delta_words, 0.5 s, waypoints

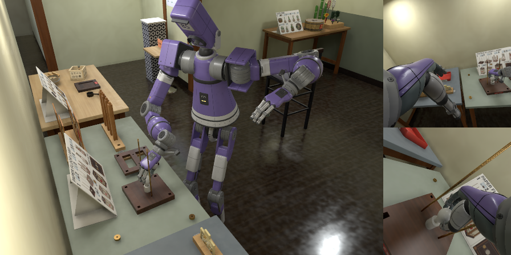R -236 991 1194, -29 96 -4, -55 -20 -81, 34, tips 14 22 124, 24 71 125, 6 70 125, -10 41 58. L 269 605 1110, -41 91 5, 66 26 70, 96, tips 15 12 123, 21 -106 124, 4 -106 125, -13 -107 122. Base. Camera 1095, -1 51 86, 100 2 0

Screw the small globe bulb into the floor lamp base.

R right 1 up 1 near 1 cw 34 tipleft 1 open 2t500499500i500502500m500501500r500500501 L right 0 tipaway 0 B500500500
